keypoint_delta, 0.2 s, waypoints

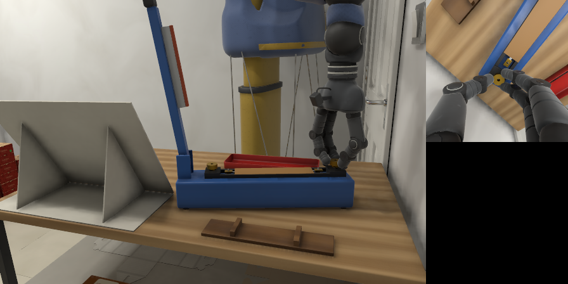R 272 247 713, 0 100 0, -44 0 90, 13, tips 0 -18 176, 15 17 177, -15 17 178. Base. Camera 356, -1 27 96, 100 4 0

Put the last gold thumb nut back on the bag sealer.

R500501501486501510514500490t500507497i500496499m500495499 B500500500
